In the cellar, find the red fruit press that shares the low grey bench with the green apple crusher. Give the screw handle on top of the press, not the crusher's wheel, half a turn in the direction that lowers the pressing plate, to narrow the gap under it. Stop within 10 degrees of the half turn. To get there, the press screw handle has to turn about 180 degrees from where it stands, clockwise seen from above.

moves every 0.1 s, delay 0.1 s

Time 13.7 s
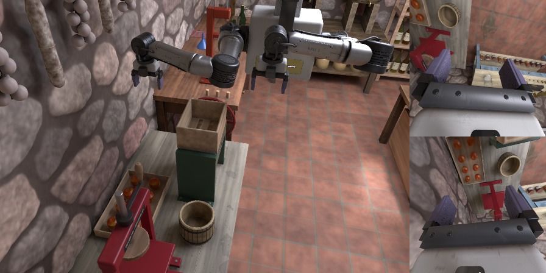C540 R442671538500600500598500478094e518638510 L557647493500600500598500478094e637613488

hold
B500500503
B501500510
B503500521
B505500532
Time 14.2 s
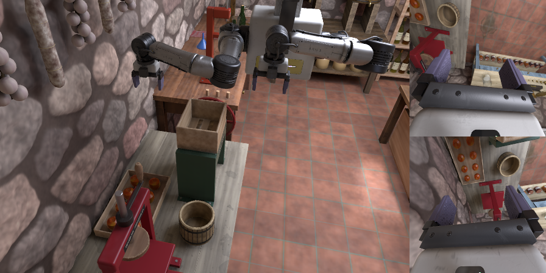C540 R443671537500600500598500479094e519638509 L558647492500600500598500479094e638613489

B506500543
B507499552
B508499561
B510499568
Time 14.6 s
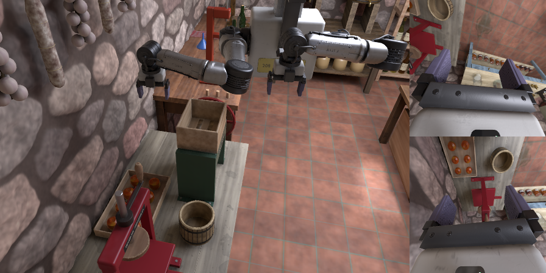C540 R452671515500600500600500492094e529638499 L572647486500600500600500493094e650613493

B511498574
B511497578
B511497582
B512497584
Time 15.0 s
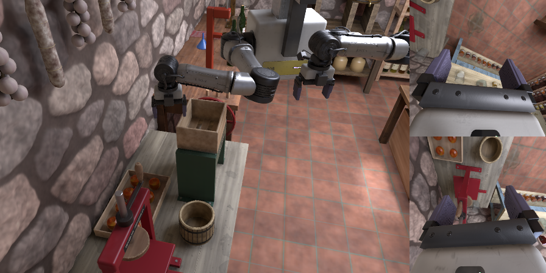C540 R472671483500600500599500514094e549638485 L595647480500600500599500514094e669613503

B512495584
B511494583
B510494581
B509495577
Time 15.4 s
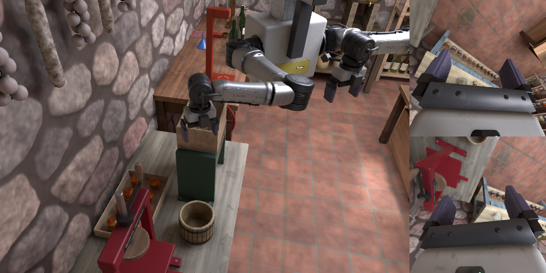C540 R500671453500600500593500537094e575638473 L620647480500600500593500537094e687613520

B508494572
B507494565
B506494557
B505495549
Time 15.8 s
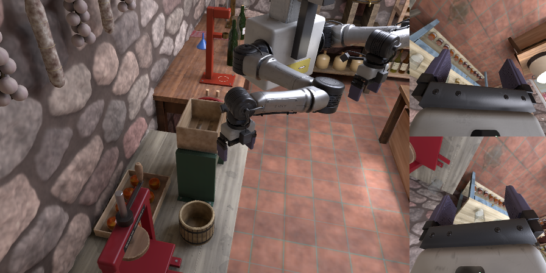C540 R528671435500600500584500555094e599638469 L640647485500600500583500555094e698613538

B504496539
B503498528
B501499517
hold
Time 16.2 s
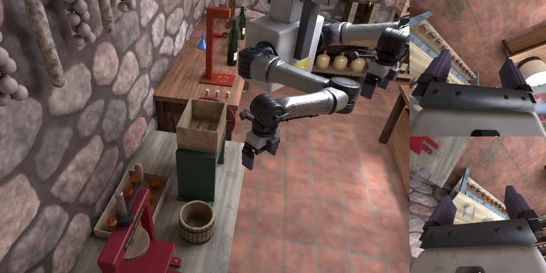C540 R544671427500600500578500563094e612638469 L650647489500600500577500563094e703613549

hold
hold
hold
hold
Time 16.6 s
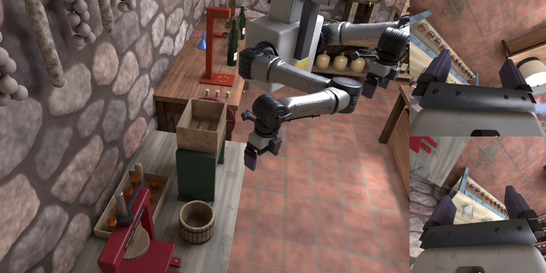C540 R544671427500600500577500564094e613638469 L650647489500600500577500564094e703613551

R492500501500497500500
R483501503500493500500
R473501505500488500500
R468501505500485500500
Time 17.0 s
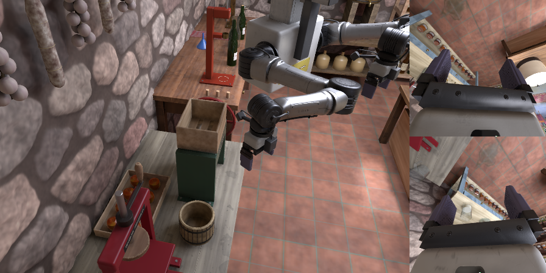C540 R540671428500600500573500568094e611638468 L650647489500600500577500564094e703613551

R462501506500483500500
R458502507500482500500
R456502507500481500500
R456502507500480500500
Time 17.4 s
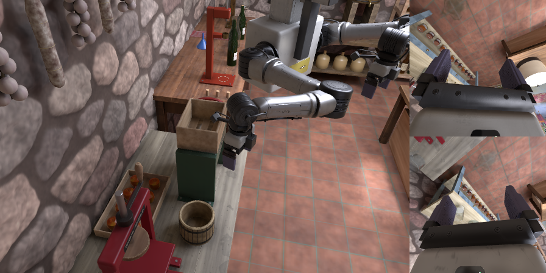C540 R524672431500600500554500584094e601636460 L650647489500600500577500564094e703613551

R456502507500480501500
R456502508500481501500
R457502507500481500500
R457503507500481500500
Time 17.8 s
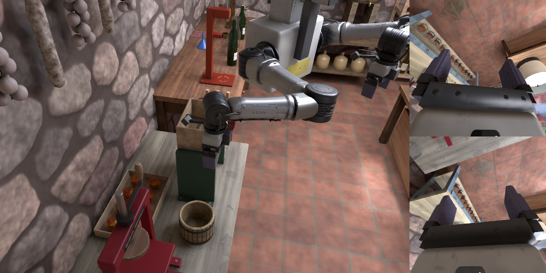C540 R506672433500600500529500596094e587634452 L650647490500600500577500564094e703613551

R456503507500480500500
R456503508500480500500
R456503508499481500500
R456504507499481501500
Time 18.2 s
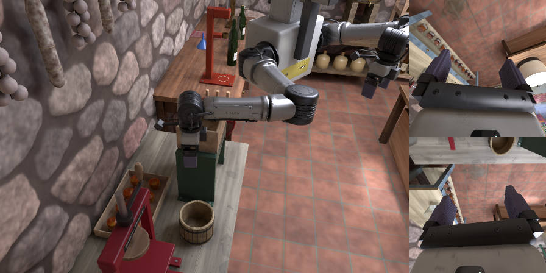C540 R488674436501600501501499600094e571632446 L650647489500600500577500564094e703613551

R456504507500481501500
R456504507500480500500
R456505507500480500500
R456506507500481501500
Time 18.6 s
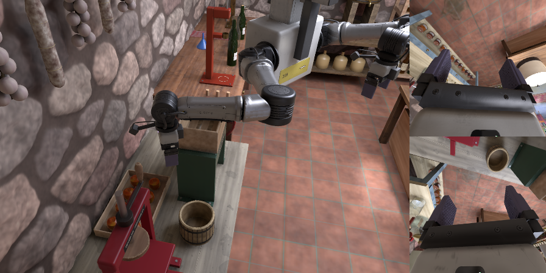C540 R469675439501600500473500596094e553631444 L650647489500600500577500564094e703613551

R457507508500481501500
R458508508500481500500
R462508506499483500500
R469508505499487500500
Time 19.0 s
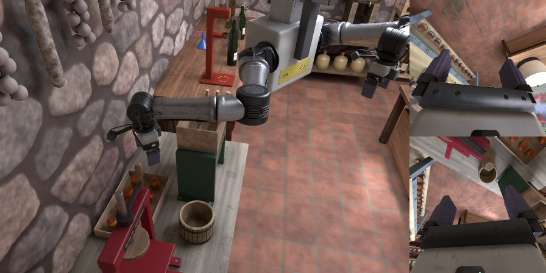C540 R452679442500600501448500585094e535631444 L650647490500600500577500564094e703613551

R478507504500490500500
R485506503500493501500
R492503501
hold
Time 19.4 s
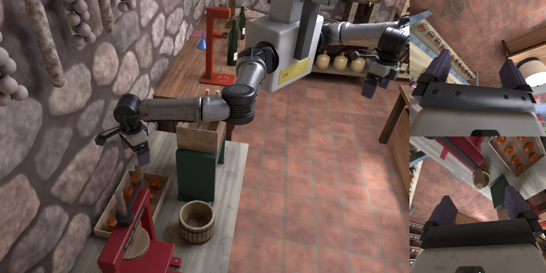C540 R443681443500600500437500578094e525632446 L650647490500600500577500564094e703613551

R500500499500500500500
hold
R500501500500500500495
R500506501
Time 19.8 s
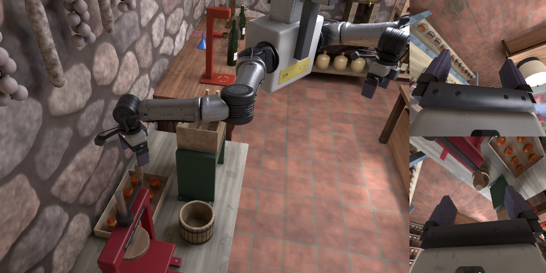C540 R443681443500600500437500578094e525632446 L650647489500600500577500564094e703613551

R500513501
R501519501
R501522501500500500495
R501525500500500500495
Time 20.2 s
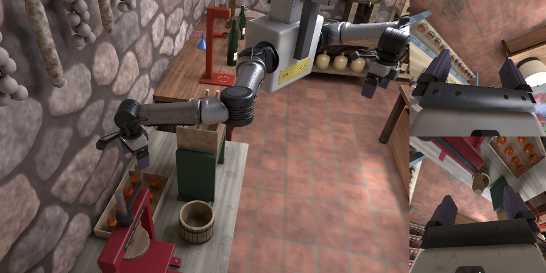C540 R443686444500600500437500578089e524633446 L650647489500600500577500564094e703613551

R501526500500501500495
R500524500500501500495
R500519501500500500495
R500514500500500500495
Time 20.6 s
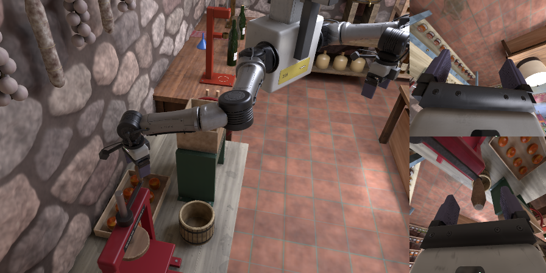C540 R443697444500600500438500578076e524637446 L650647490500600500577500564094e703613551

R500509500500500500495
R500505500500500500495
R500502500500500500495
R500500500500500500495
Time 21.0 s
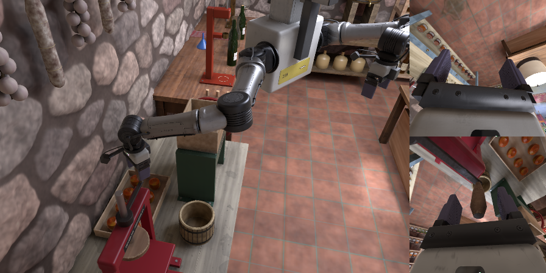C540 R443701444500600500437500578066e523638446 L650647490500600500577500564094e703613551

R500500500500500500495
R500500500500500500495
R500500500500500500495
R500500500500500500495
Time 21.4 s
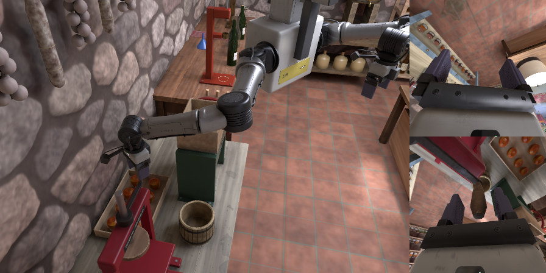C540 R443701444500600500437500578059e523638446 L650647489500600500577500564094e703613551

R500499500500500500495
R500500500500500500495
R500500500500500500495
R500500500500500500495
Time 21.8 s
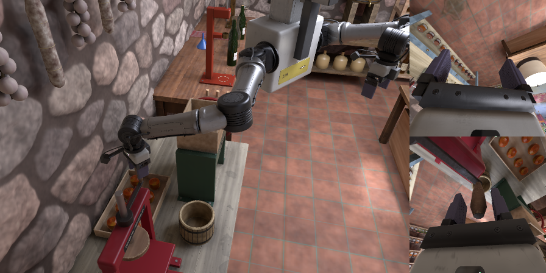C540 R443701444500600500437500578049e523638446 L650647489500600500577500564094e703613551

R500500500500500500495
R500500500500500500495
R500500500500500500495
R500500500500500500495
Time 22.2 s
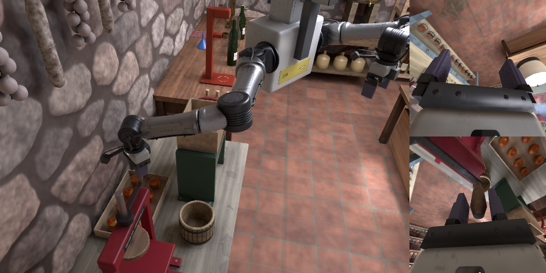C540 R443701444500600500437500578036e523638446 L650647490500600500577500564094e703613551

R500500500500500500495
R500500500500500500495
R500500500500500500495
R500500500500500500495
